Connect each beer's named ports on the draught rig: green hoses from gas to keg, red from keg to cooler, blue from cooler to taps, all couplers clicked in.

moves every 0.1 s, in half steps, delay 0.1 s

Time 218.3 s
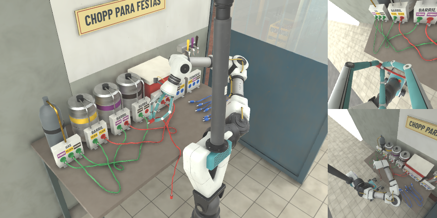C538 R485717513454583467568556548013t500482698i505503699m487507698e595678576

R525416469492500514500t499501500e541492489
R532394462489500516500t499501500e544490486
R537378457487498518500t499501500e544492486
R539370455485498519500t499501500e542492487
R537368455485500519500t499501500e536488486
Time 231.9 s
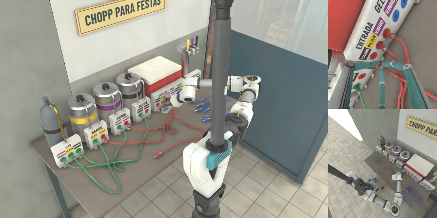C538 R498780618451572548552569450011t500484698i505502698m487506698e619705573

R507498515
R510498521
R505498517m515496495
R498500513
R493502507
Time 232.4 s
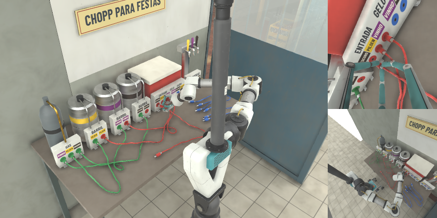C538 R499780622451572548552569450011t500484698i505502698m487507698e620705572

R491502506m514495495
R490502504t500503499i490495496m511494496
R490498504
R490498504498504502500i490496496
R492496499493512507500i490498496
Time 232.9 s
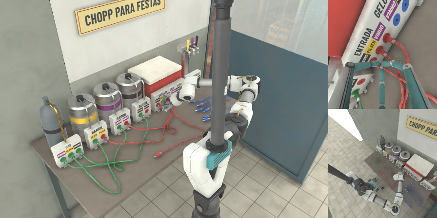C538 R497781623451572548552569450011t500484698i505500698m487506698e618706573

R489496498488518510500m512495496
R487496496484522513500i489498496
R487496496484522513500t500501499m511494496
R487496494484522513500m510493496
R489496496486518511500i488498496m510492496
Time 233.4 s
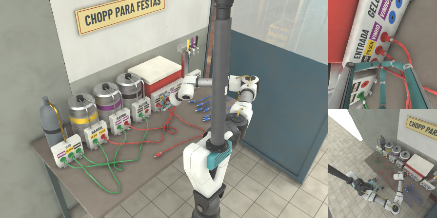C538 R496781623452573548541567439010t500485697i506501698m488508698e617706574

R489496498491512508500
hold
R496496499i487498495
hold
hold
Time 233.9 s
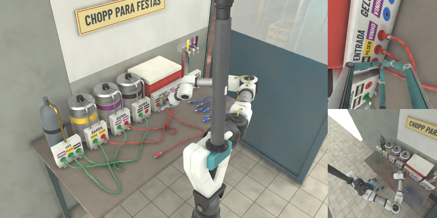C538 R495781623452574547533565432010t500485696i506501698m487507698e615706574

Rt500500501m511494496
R498498500502500502500t500503500i484497494m515492494
R496498503510502510500t500505499i482496493m517490493
R493500505517502517500i481496492m518490493
R491498506524500524500m517489493
R489498508524500524500t500502499m516488493
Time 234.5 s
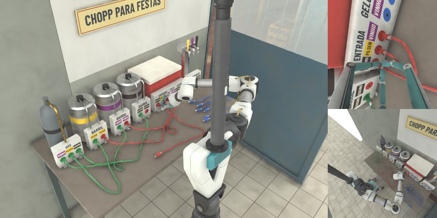C538 R495781624450570550530569434009t500487697i505502698m488508698e617707574

R486494511522500523500
R482492513518500519500t500506498i482490493m518486493
R478488516
R479486518t500504499
R480486516505500505500
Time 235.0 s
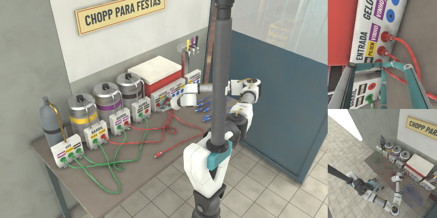C538 R494780625441556558520580443007t500491695i505503698m490512698e620710572

hold
Rt500502500
hold
Ri481487492
Rt500502499
R489492508
R501496496i480487492m518483492
R508500488502500500500t500499500i485489494m514486494e513496494
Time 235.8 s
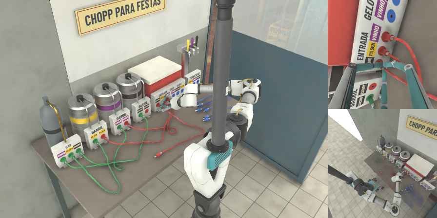C538 R494780625441556558520580444008t500493695i505505698m490513698e620710572

R511500484497500496500t500493503i499498499m503492498e511494494
R510496486492500491500t500488503i512508501m493500500e504486499
R507494491485500484500t500488503i515511502m491502501
R503494495480500481500i516511502m490504501
R498492498478500477500i512508501m496502501
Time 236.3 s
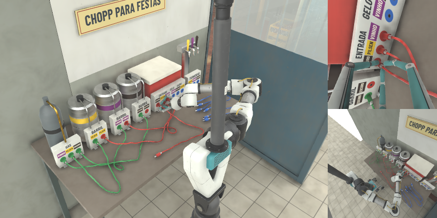C538 R495780623443559557523578441024t500479699i513507699m484510699e620708572

R499484496480500479500i509506500
R503468493485500484500i506505500
R510448486490496490500
R513428480495492493500i502501501
R513428467497482492500i497498500
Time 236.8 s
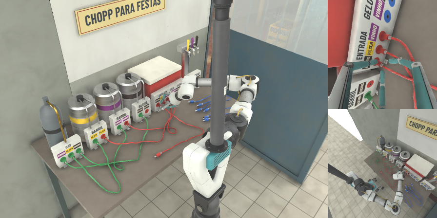C538 R496777622451573548532566432038t500477700i525516699m480512700e617705573

R509440458496468490500i495496500
R508458442496452489500
R505468424498438486500
R505478398500430488500i499499500
R500486372502424489500
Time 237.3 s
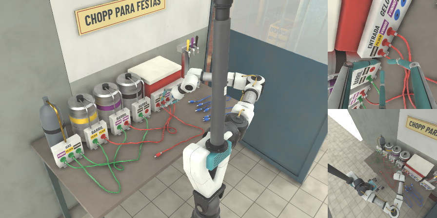C538 R498767612447578534552561441035t500477700i521512700m480512700e623704571

R501496354505420491500
R499500344505418491500e517498491
R499502340507418493500e507496495
R496502338507420493500e496500501
R496504336507420493500e485504509
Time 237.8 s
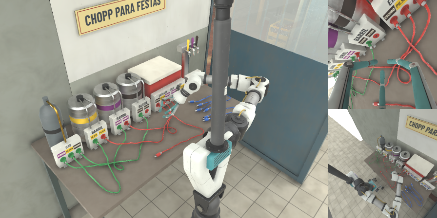C538 R497766583442581506579558479034t500477700i520512700m480512700e628704568

R497504340507422495500e472504513
R496506348505426495500e467504518
R494506361506432497500e463500521
R495516379506440497500
R496530395506448497500
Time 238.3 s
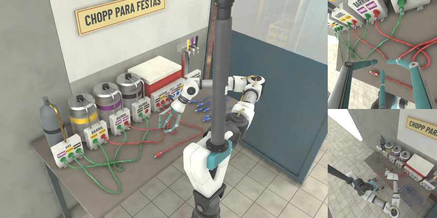C538 R497767549449584480580554526034t500477700i520512700m480512700e622704571

R497548411504456497500
R497562425504464497500
R498564441502472500500
R500556453502478500500
R501540469502486500500
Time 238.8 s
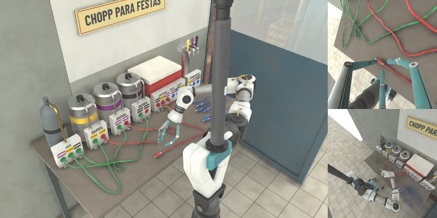C538 R497777531459586469569552551034t500477700i520512700m480512700e612706576

hold
R499508492
hold
hold
hold
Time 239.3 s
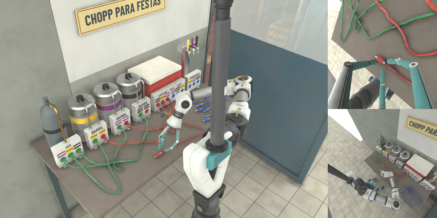C538 R497782527461586467566551555034t500477700i520512700m480512700e609708577

R490512488
R480524479
R478538477
R483542483
R492540489
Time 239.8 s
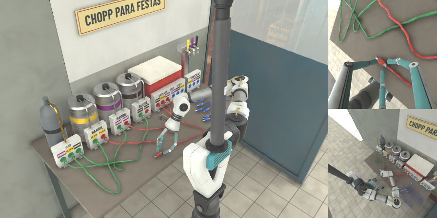C538 R494786525461586467566551555034t500477700i520512700m480512700e605709578

R497532492
R499520496
R499512496
Rt500505500i496500501m504500501
R499510496t500501500m504501501
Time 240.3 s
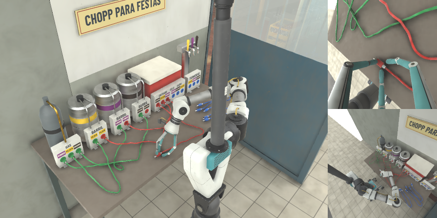C538 R493790525461586467565552555031t500476700i519508698m481508699e603711578

Ri496501501m504501501
Ri496500501m505500501
Ri496500501
Rt500501500i495500500m505500500
Ri495500500m501502500
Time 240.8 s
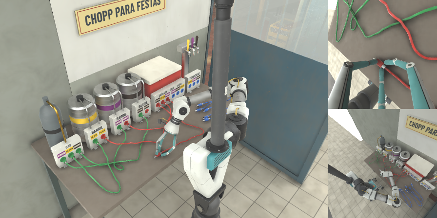C538 R493791524460585467565552555023t500476700i514505699m486505699e603711578

Rt500501500i499502500
Rt500505499i495499499m506499499
Rt500508498i492497497m511497497
hold
Rm509497497
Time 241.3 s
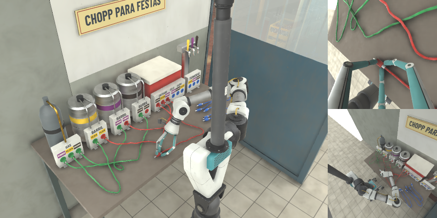C538 R493791524460585466565552555021t500476699i512505699m488505699e604711578

Rm509496497
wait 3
R496482503502504498500i493496498e504486499
R492456510502510498500e508476499
R478442526502524500500m507496498e508470499
R467442544500538500500i492497497m507496497
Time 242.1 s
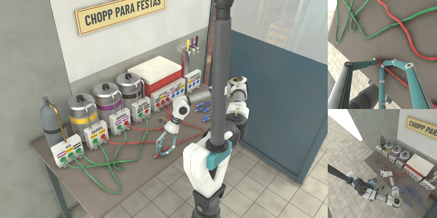C538 R493789525460586467566552554015t500481698i510504699m490504698e604710578

R458448562500552500500t500504499i490496496m509495496
R450450576500560500500t500505499i489495496m510494496
R447450582502566500500m511494496
R450452584502568500500i489496496
R462460588500570502500m511495496
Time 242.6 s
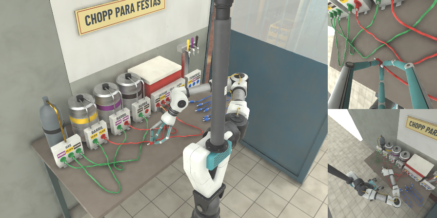C538 R484778539451586483581552529013t500482698i509503698m490503698e603704579

R475466592501570504500i488497496m511496496e504476499
R494478596501570506500m512497496e515482495
R509486600501570506500i488498496e525486494
R520492602503568506500
R526496601503568506500m512497496
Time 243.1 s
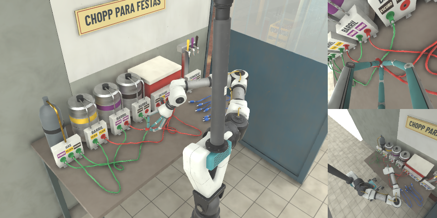C538 R479772560447585508584553487011t500483698i509502698m490502698e602700579

R527498595503562506500
R523500587503558506500i487498495m513498495
R518504578505548507500
R508510572507540507500i487499495
R497518563508530509500m513498496
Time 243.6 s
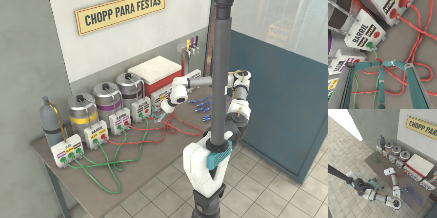C538 R485772581452582531569557455011t500484698i509502698m490502698e605700578

R486526559510524510500t500501499e491510506
R479532554512516512500i486498495m512498496e485512505
R476536551513512514500t500501500m513498496
R477532543512508512500
R481526534510506510500t500501500i486499495
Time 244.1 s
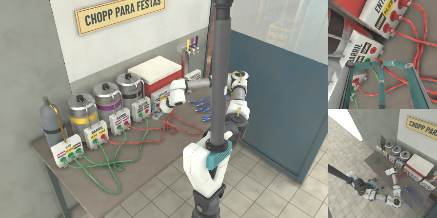C538 R482777595452576544556565449011t500484697i509503698m490503698e602702579

R487514520
hold
hold
Rm513498495
hold
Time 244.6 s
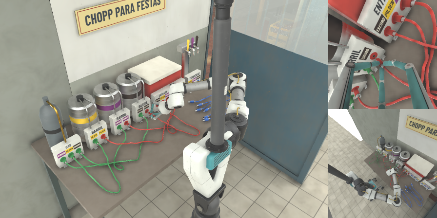C538 R480780600450572548552570450011t500484697i509504698m490504698e601704579

Rt500499500
hold
Rm514499495
Ri486499495
Rt500504499i490496496m511495496
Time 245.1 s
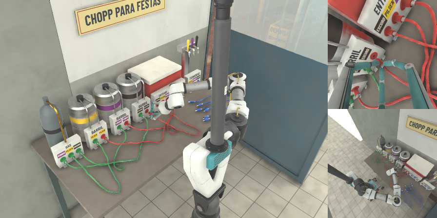C538 R480780600450572549552570450012t500483697i509504698m490504698e601704579

Rm511495496
Rt500503499
Ri489497496
R498496502500502500500
R497494509m512497496
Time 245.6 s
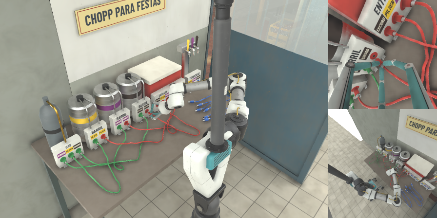C538 R480780600450572548552570450011t500485697i509503698m490503698e601704579

R494494511
R492498510i488497496
R491500506t500502500
R490504504
R490502504i488498496
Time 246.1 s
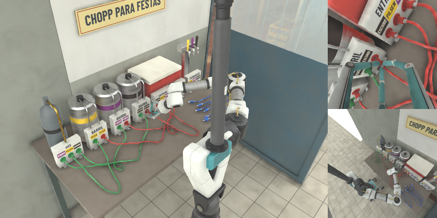C538 R478780603451572549551569449011t500485697i509503698m490504698e600704579

R491500506
R493500505502500502500
R494500503503502508500
R494502503506504511500
R494504503506506513500
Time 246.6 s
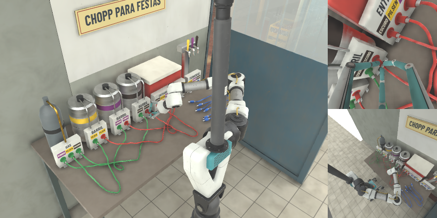C538 R477780603449571550550571450011t500485697i509504698m491505698e599705580

R494502503
Rt500499500
Rt500499500
R494498503502500502500
hold
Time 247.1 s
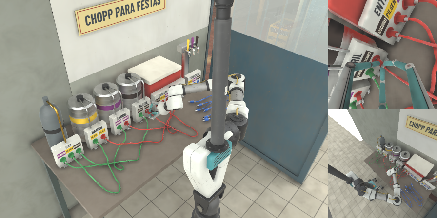C538 R477781604447567552545574450012t500485697i510505698m491506698e599707579

hold
hold
R493496505505500505500t500502500i484494494m514492495
R489494508510500510500t500505499i481492492m517490493
R488494510515500514500m518490492e504508499
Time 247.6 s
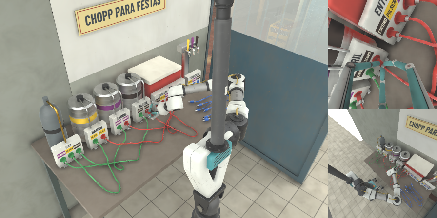C538 R476781604446566553544575451011t500486697i509505698m490505698e599707579

R488494510515500516500m518491493
R484492513515500514500i482492493
R483492517512500512500t500502499
R479490520t500503498i484489493m517489493
R477488522
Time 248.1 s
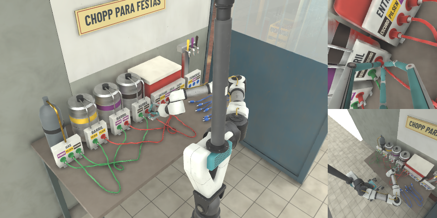C538 R475780605441557557538582457010t500490696i509508698m491508698e600709579

Rm516488493
hold
R483490517
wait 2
R495496507
R506502497
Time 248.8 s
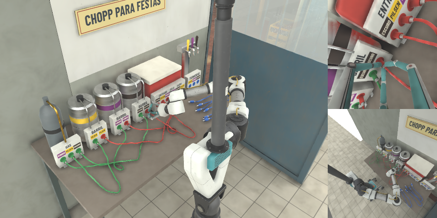C538 R474780606441557558538582458010t500491694i510509698m492509697e600709579

R510504490502502502500t500496501i490491496m509490496
R514502485497502496500t500491504i502499500m498499500
R510498488490500490500t500488504i510506502m490506502
R507492491485500484500t500490503i511509502m489508502
R507474493485500484500t500495501e498470500
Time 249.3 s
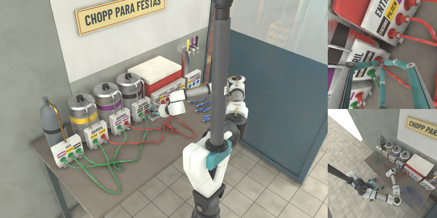C538 R476781604443559557540580456024t500479699i515508699m485509699e601709579

R506454489488500488500i503502500m497502500e506466499
R515434483492496491500e523464494
R524424476492490491500
R534430472492476487500
R541442467489464482500
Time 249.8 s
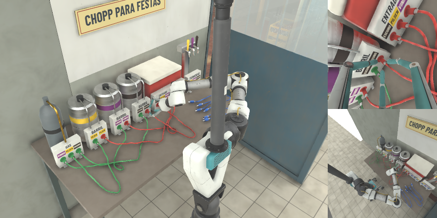C538 R479771601447568550547573451034t500477699i521512699m480512699e603703578

R546456464488448480500
R548466463488436480500
R545472466491430481500
R541476469493428483500
R537482469495432485500
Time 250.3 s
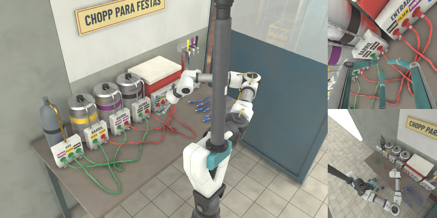C538 R489764593443579523573561469034t500477699i521512699m480512699e617701573

R533488470498438486500
R535494466500446488500
R534500464500456490500
R537506465501466492500
R533510468501474492500
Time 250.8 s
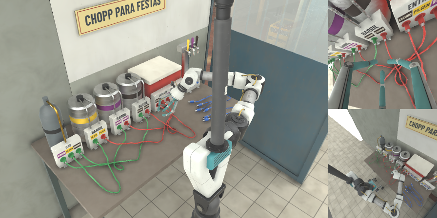C538 R496763585446584500584554500034t500477699i521512699m480512699e622703571

R522508476
hold
hold
hold
hold
B500498500
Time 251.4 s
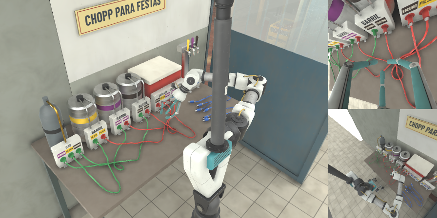C538 R500764581449586496585551508034t500477699i521512699m480512699e624703570

B500491500
B500482500
B500472500
B500464500
B501456500
